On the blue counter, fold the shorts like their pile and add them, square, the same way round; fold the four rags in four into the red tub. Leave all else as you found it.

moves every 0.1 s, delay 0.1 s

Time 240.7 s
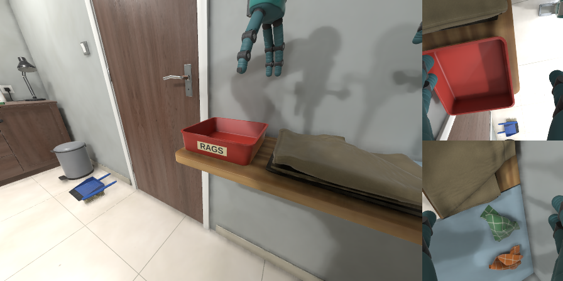C521 R590483313527592527566462564126t500425645i512574646m488574646e597451229 L529491337500600500428500430126t500576645i512426647m488426646e455437340 E544522

B518510424
B519511421
B519511420
B519511420
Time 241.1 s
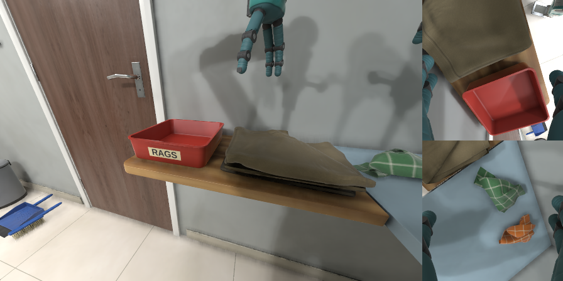C522 R592485315527592528566462565126t500425645i512574646m488574646e599453231 L530493339500600500429500430126t500576645i512426647m488426646e456439342 E544522

B518511422
B518510423
B517510426
B516510431
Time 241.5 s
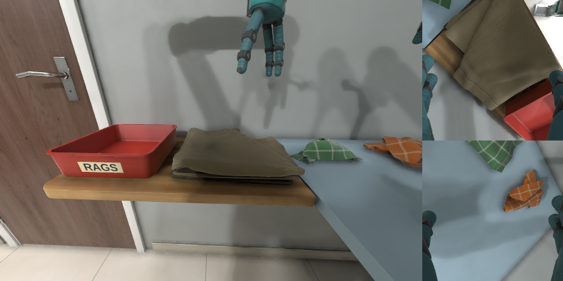C522 R592483312527592527567462564126t500425645i512574646m488574646e599451228 L531491336500600500428500431126t500576645i512426647m488426646e457437340 E544522

B515509436
B514508441
B512507448
B510506455
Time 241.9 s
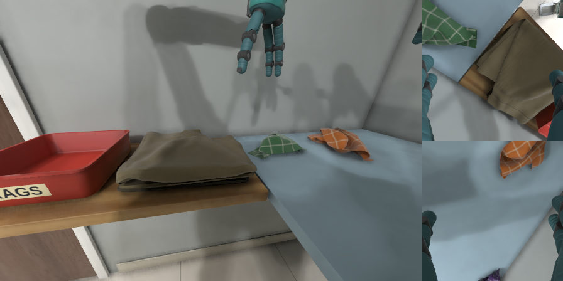C522 R593482312526592528565462565126t500425645i512574646m488574646e601450228 L531490335500600500429500429126t500576645i512426647m488426646e457436338 E544522

B508506463
B507505471
B505503480
B502501489
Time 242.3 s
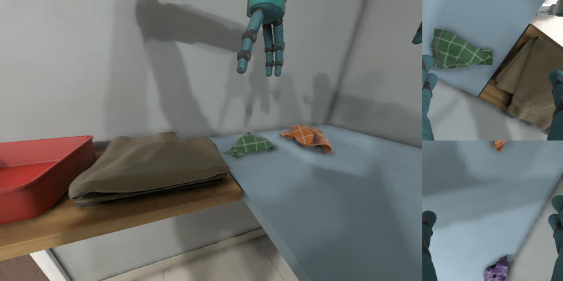C522 R591484314526592528565462566126t500425645i512574646m488574646e600452231 L529492337500600500430500429126t500576645i512426647m488426646e455438339 E544522

hold
hold
hold
hold
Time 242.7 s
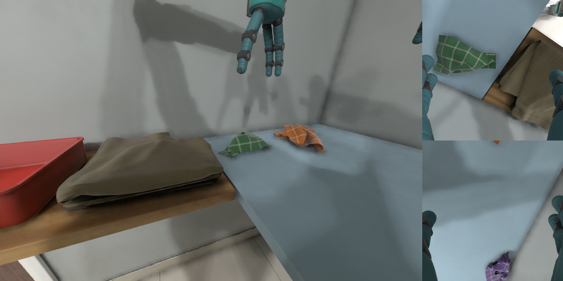C522 R589486315526592528564462566126t500425645i512574646m488574646e598454232 L527493337500600500431500428126t500576645i512426647m488426646e452440339 E544522

hold
hold
hold
E494500
E474500
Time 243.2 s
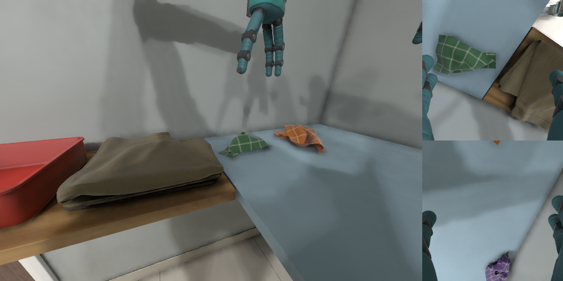C522 R589486315526592528564462566126t500425645i512574646m488574646e598454232 L527493337500600500431500428126t500576645i512426647m488426646e452440339 E544522

E443500
E413500
E396500
E399500
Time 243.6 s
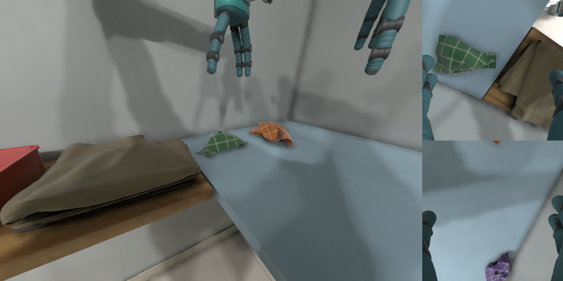C522 R575482326522592532554462575126t500425645i512574646m488574646e596450245 L510490339500600500442500419126t500576645i512426647m488426646e436436330 E533522

E422500
E454500
hold
hold
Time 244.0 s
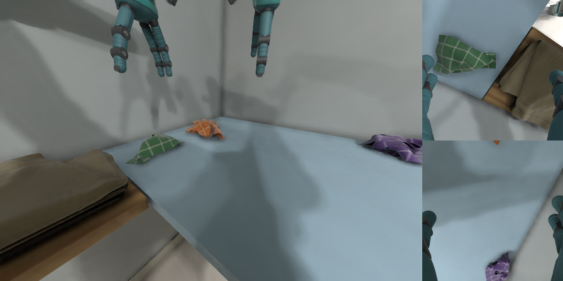C522 R530486350508592538521462590126t500425645i512574646m488574646e582454284 L466493337500600500478500402126t500576645i512426647m488426646e401440299 E511522

hold
hold
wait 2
R503501498499500500500t500508501i500492501m500492501 L500503502500499500500t500492500i500507500m500507500
R506502496t500514501i500487501m500487501 L500506505500498500500t500487500i500512500m500513500
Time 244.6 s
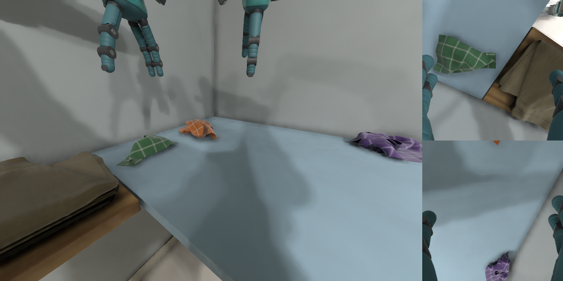C522 R525486351506592538517462591126t500425645i512574646m488574646e579454287 L461493335500600500483500402126t500576645i512426647m488426646e398440295 E510522

R510503494498500501500i500488500m500488500 L501510508500497500500t500488500i500512500m500512500
R513503492497500501500t500509499i500490499m500490499 L501513510500496500500t500491500i500511500m500511500
R514504491496500500500t500506499i500490499m500490499 L501514511500496500500t500493500i500511500m500512500
R514504491496501500500t500505500i500489500m500489500 L501513511500496500500t500494500i500511500m500512500
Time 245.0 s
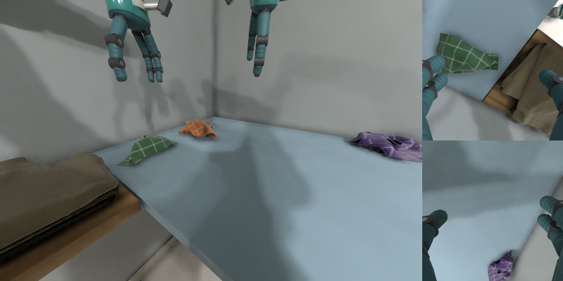C522 R529487349505593535517464592104t500439646i512560647m488560647e583455286 L461497338500600500487500401105t500562646i512440647m488440647e400442296 E510522

R513503490496500501500t500505500i500488500m500488500 L501513511500495500500t500494500i500511500m500512500
R514503491497500501500t500507500i500488500m500487500 L501514511500495500500t500493500i500511500m500512500
R514504491497500500500t500508500i500488500m500488500 L501514511500496500500t500492500i500512500m500512500
R514504491496501500500t500509500i500488500m500488500 L500513511501496500500t500492500i500512500m500512500
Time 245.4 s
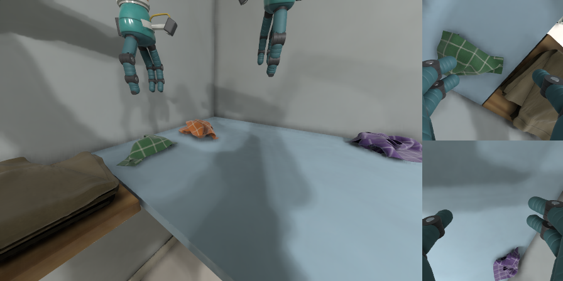C522 R535489344504595530517470594084t500445646i512546647m488546647e589456284 L462504343500600499494499400083t500554646i512453647m488455647e402445299 E510522

R513504491496500500500t500509500i500488500m500488500 L500513510501496500500t500491500i500512500m500512500
R513504491496500501500t500509500i500488500m500488500 L501513510500496500500t500491500i500512500m500512500
R514504491497500501500t500509500i500488500m500488500 L501513511500496500500t500491500i500512500m500512500
R514503491497500500500t500511500i500488500m500488500 L501514511500495500500t500489500i500512500m500512500
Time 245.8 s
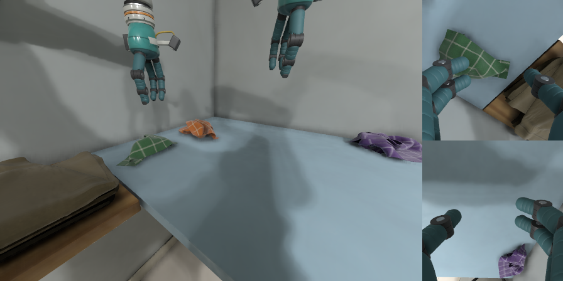C522 R541490340504597525518475595059t500456646i512532647m488532647e594458282 L462509348500600500500500400059t500544646i512467647m488469647e404448301 E510522

R513504491496500500500t500512500i500488500m500488500 L500514511500495500500t500488500i500512500m500511500
R513504491496501501500t500512500i500495500m500495500e510499494 L500513511500496500500t500488500i500506500m500505500
R514504491496501501500t500512500i500495500m500495500e513494491 L501513511500496500500t500488500i500505500m500504500
R514503491497500500500t500512500e513490490 L501514511501496500500t500487500
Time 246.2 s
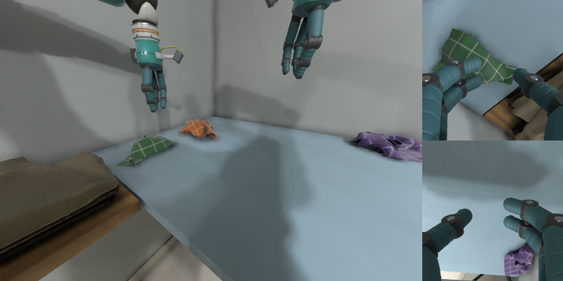C522 R547492336503598520518480596033t500469646i512520647m488520647e599458279 L462515353500600499507499400033t500531646i512480647m488481647e407451303 E510522

R514503490497500500500t500503499i500495499m500496499 L501514511501496500500t500494498i500507498m500507498
R513503491496500501500t500511496i500489497m500489497 L501513511500495500500t500497500i500501500m500501500
R513505491496500501500t500503499i500498499m500498499 L501514510500495500500t500494498i500504499m500504499
R514504491497500500500t500511497i500494498m500494498 L501514511500496500500t500486496i500509497m500508497
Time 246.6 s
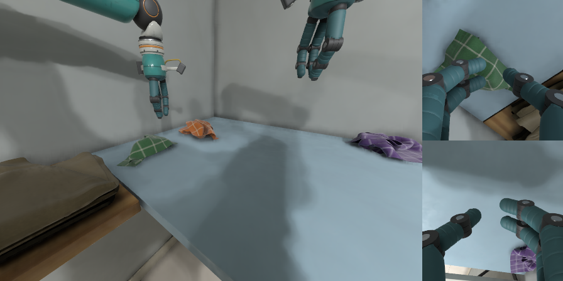C522 R553494332502599515519485597018t500479645i512514646m488515646e605457275 L462522358500600500514500401019t500521645i512485646m488485646e411454305 E510522

R514504491497500500500t500498502i500505502m500505502 L500513511500496500500t500499500i500501500m500499500
R514503491496500501500t500498502 L500513510500496500500t500503502i500496501m500496501
R513503491496500501500 L501513511500496500500
R513504491496501500500 L501513511501496500500
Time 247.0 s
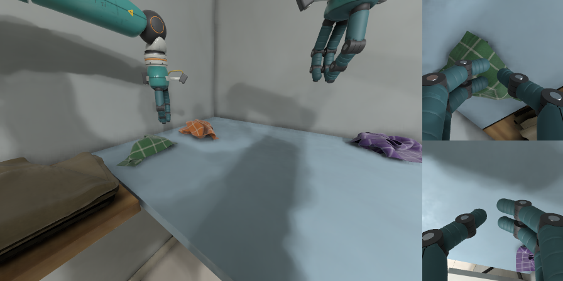C522 R559495328501600510519490598014t500483645i512514646m488515646e609458271 L463528362500600499520499402012t500515644i512487646m488486645e414458307 E510522

R513504491497501500500m500501500 L501514511501496500500
R514504491497500501500i500501500 L500514511500495500500
R514504491496500501500 L501513511500495500500
R513504491496500500500 L501513511500496500500
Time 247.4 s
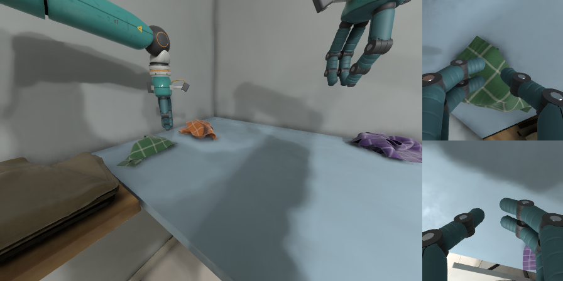C522 R565497323501600505519495598018t500482645i512516647m488517647e614459268 L463534367500600500527500404017t500518646i512483646m488483646e419462309 E510522

R510502493497500500500 L501511508500497500500
R508502495 L500507506501498500500
R504501497 L500503503501499500500
hold
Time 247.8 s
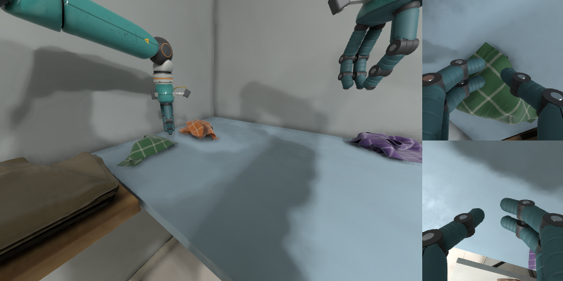C522 R570498320500600500520500598018t500482645i512517647m488517647e616459265 L463538371500600500532500405017t500518646i512483646m488483646e423466310 E510522

L500500500
hold
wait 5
L500509501
L499518502
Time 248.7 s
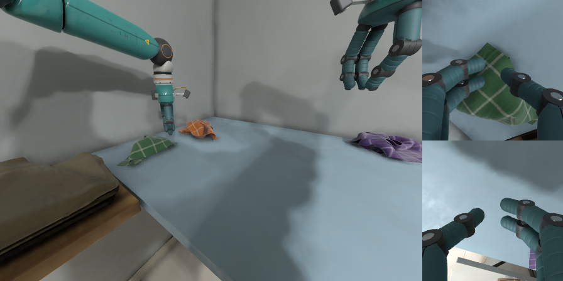C522 R570499320500600500520500598018t500482645i512517647m488517647e617459265 L463539371500600500532500405017t500518646i512483646m488483646e423466310 E510522

L499523502
L499520503500499500500
L500512502
L500504500
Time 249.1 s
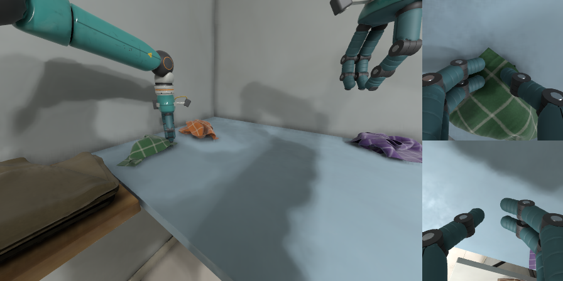C522 R570499320500600500519500598018t500482645i512517647m488517647e617459265 L463547372500600500532500405017t500518646i512483646m488483646e425471310 E510522

hold
hold
hold
L500501500
L500502500
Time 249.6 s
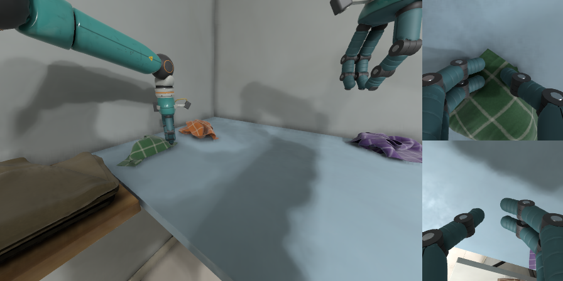C522 R570499320500600500519500598018t500482645i512517647m488517647e617459265 L463548372500600500532500405017t500518646i512483646m488483646e426471310 E510522

L500503500
L500503500
L500503500
L500503500
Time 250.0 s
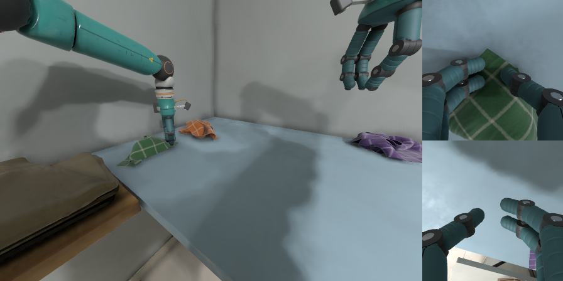C522 R570499320500600500519500598018t500482645i512517647m488517647e617459265 L463549372500600500532500405017t500518646i512483646m488483646e426472310 E510522

L500503500
L500503500
hold
Lm500499501
hold
